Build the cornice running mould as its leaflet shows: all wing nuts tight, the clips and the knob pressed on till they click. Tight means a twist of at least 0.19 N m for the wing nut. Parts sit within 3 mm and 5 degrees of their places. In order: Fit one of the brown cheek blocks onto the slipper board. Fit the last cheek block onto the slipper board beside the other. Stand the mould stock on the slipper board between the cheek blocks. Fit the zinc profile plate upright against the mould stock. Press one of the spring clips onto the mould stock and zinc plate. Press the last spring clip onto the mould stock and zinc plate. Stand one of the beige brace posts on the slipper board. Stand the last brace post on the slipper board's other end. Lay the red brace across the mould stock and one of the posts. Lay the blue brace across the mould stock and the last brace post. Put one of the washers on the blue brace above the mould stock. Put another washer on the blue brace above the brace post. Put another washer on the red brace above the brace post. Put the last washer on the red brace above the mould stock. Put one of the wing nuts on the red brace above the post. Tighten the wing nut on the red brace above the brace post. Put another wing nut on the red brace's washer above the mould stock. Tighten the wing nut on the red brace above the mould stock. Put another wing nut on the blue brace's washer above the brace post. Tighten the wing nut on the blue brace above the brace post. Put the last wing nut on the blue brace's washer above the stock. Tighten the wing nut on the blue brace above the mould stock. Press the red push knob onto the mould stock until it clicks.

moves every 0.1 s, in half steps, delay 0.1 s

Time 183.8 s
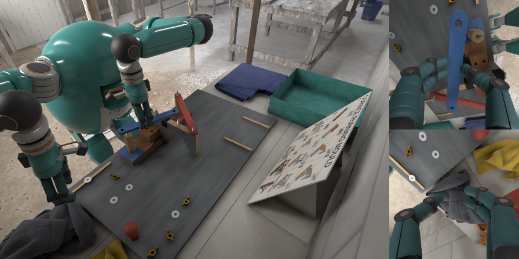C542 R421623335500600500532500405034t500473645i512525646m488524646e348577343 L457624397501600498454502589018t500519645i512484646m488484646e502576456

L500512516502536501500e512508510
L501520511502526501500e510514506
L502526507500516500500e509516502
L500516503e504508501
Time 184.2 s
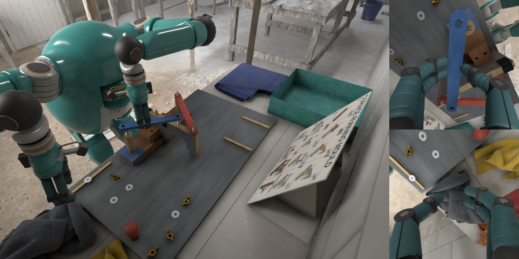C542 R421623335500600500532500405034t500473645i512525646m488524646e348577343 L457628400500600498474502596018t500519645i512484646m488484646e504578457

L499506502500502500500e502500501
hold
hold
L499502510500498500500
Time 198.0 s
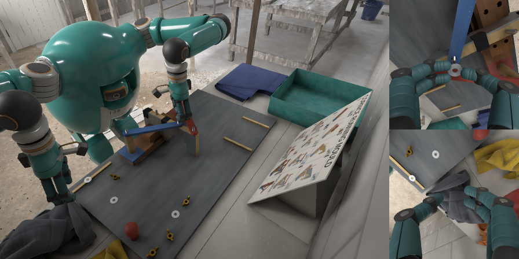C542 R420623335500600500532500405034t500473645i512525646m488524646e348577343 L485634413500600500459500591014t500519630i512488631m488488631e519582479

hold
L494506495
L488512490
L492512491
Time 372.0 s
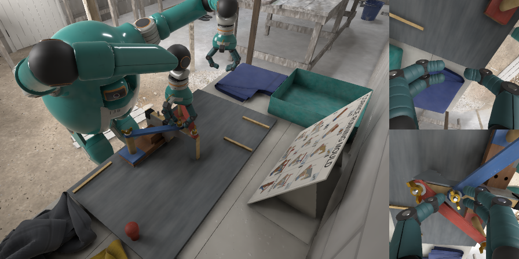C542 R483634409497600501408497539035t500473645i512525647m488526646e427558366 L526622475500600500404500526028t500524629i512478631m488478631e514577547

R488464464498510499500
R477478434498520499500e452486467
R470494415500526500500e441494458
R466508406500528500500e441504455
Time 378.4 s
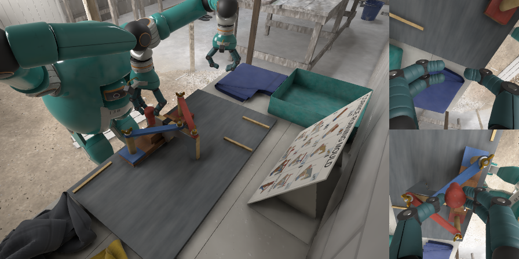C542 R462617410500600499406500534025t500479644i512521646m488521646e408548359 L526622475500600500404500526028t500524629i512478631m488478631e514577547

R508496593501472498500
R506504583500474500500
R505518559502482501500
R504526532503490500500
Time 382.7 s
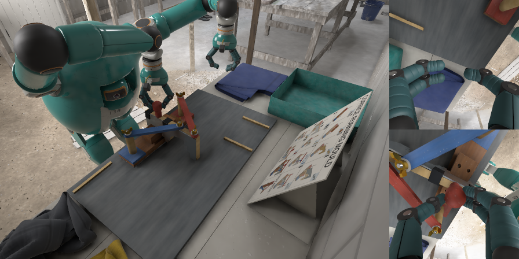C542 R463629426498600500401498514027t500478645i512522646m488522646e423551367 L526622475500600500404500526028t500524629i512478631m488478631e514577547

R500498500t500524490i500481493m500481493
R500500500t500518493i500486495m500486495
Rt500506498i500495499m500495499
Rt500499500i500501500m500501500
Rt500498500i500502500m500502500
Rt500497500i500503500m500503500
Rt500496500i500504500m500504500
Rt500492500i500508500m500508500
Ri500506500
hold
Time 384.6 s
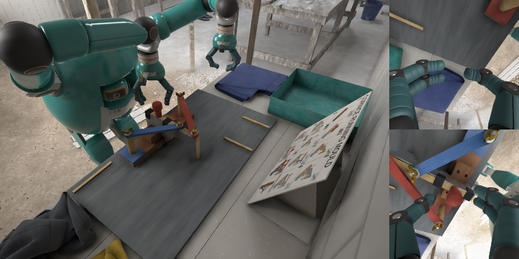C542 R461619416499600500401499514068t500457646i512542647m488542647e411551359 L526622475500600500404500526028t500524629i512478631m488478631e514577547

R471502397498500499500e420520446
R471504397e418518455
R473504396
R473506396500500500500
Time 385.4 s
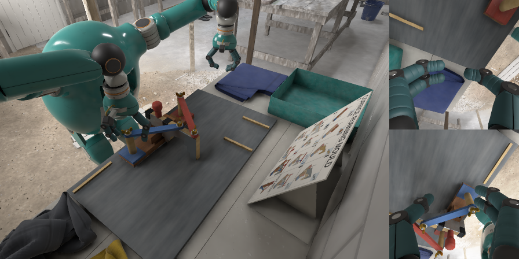C542 R449621373500600501401500514069t500456646i512542647m488542647e379562343 L526622475500600500404500526028t500524629i512478631m488478631e514577547

R493506474
hold
R500500500
hold
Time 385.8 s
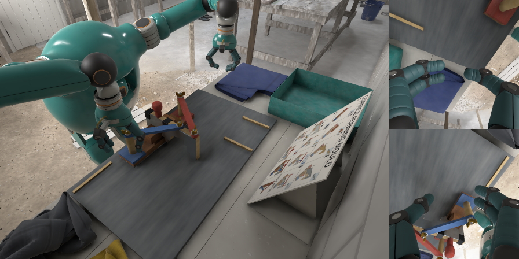C542 R447622368501600500401501514069t500456646i512542647m488542647e377564342 L526622475500600500404500526028t500524629i512478631m488478631e514577547

R500500500
hold
hold
hold
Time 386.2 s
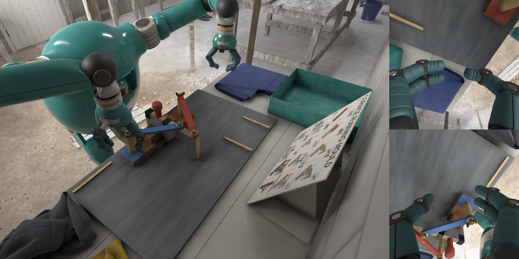C542 R447622368501600500401501514069t500456646i512542647m488542647e377564342 L526622475500600500404500526028t500524629i512478631m488478631e514577547

hold
hold
hold
hold
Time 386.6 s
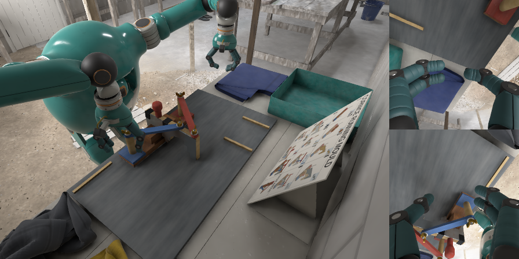C542 R447622368501600500401501514069t500456646i512542647m488542647e377564342 L526622475500600500404500526028t500524629i512478631m488478631e514577547

done
